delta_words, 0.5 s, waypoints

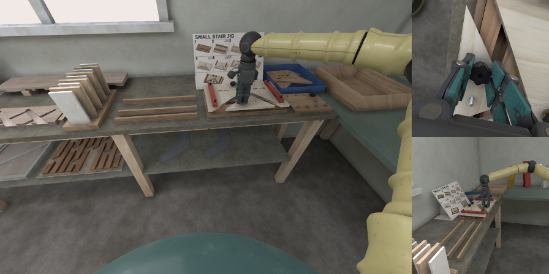R 172 421 689, 1 100 0, -6 0 100, 30. Base. Head -2 45. Camera 494, 0 71 71, 100 0 0

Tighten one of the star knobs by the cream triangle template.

R up 1 tipaway 1 cw 59 close 10 B500500500
